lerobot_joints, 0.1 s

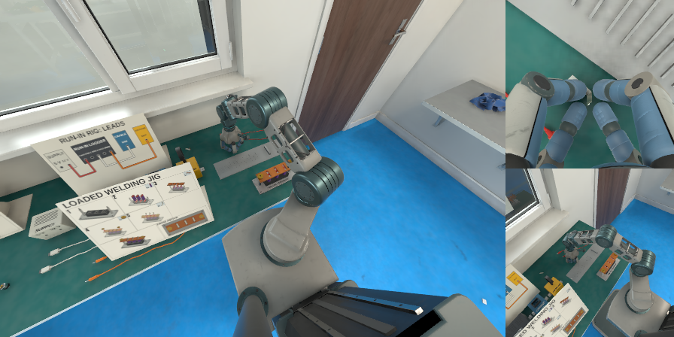R joints 55 -73 55 75 1 50 -69, 612 2 25, 0 -1 -100, 8 100 -1, 18, tips 0 -18 157, 18 0 158, 0 19 158, -18 0 157. Torso joints 541. Base. Head -23 57. Camera 4 136 769, 50 -21 -84, -39 -92 0
{"j1.pos": 55.5, "j2.pos": -72.6, "j3.pos": 55.2, "j4.pos": 74.9, "j5.pos": 0.6, "j6.pos": 50.0, "j7.pos": -68.7, "grip.pos": 11, "thumb_x.pos": 0.0, "thumb_y.pos": -18.4, "thumb_z.pos": 157.3, "index_x.pos": 18.3, "index_y.pos": 0.0, "index_z.pos": 157.5, "middle_x.pos": 0.0, "middle_y.pos": 18.5, "middle_z.pos": 157.6, "ring_x.pos": -18.2, "ring_y.pos": 0.0, "ring_z.pos": 157.3, "t1.pos": 540.9, "forward.pos": 0.0, "left.pos": 0.0, "turn_left.pos": 0.0, "pan.pos": -22.8, "tilt.pos": 57.3}

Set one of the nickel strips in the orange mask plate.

{"j1.pos": 55.5, "j2.pos": -72.6, "j3.pos": 55.1, "j4.pos": 74.9, "j5.pos": 0.6, "j6.pos": 49.9, "j7.pos": -68.7, "grip.pos": 10, "thumb_x.pos": 0.0, "thumb_y.pos": -15.8, "thumb_z.pos": 157.3, "index_x.pos": 16.0, "index_y.pos": 0.0, "index_z.pos": 157.6, "middle_x.pos": 0.0, "middle_y.pos": 16.0, "middle_z.pos": 157.6, "ring_x.pos": -15.8, "ring_y.pos": 0.0, "ring_z.pos": 157.3, "t1.pos": 540.9, "forward.pos": -0.1, "left.pos": 0.0, "turn_left.pos": 0.0, "pan.pos": -22.8, "tilt.pos": 57.2}
